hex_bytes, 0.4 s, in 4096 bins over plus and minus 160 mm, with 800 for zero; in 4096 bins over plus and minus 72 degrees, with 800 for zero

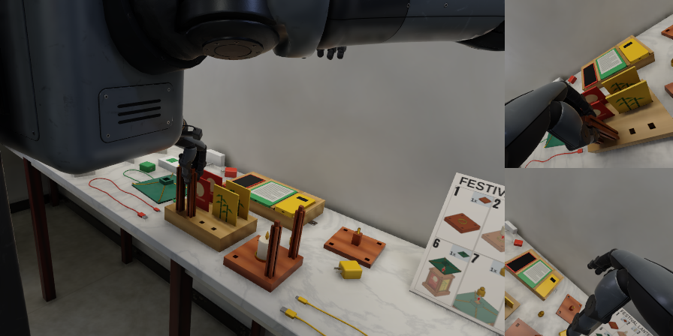R 141 35 810, 0 100 0, 53 0 85, 96, tips 17 -13 122, 29 106 123, 6 107 125, -18 107 121. L -121 377 865, 0 100 -1, -41 -1 -91, 13, tips 17 -27 124, 25 -59 124, 6 -54 125, -13 -40 66. Base. Camera 537, 4 36 93, 99 -10 0

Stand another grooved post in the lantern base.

8008008008008008000008008008008008008008008008008008008007FF80B7CE800800800FFF80B7857E37F28407EE80082D7E58038087D3800800800
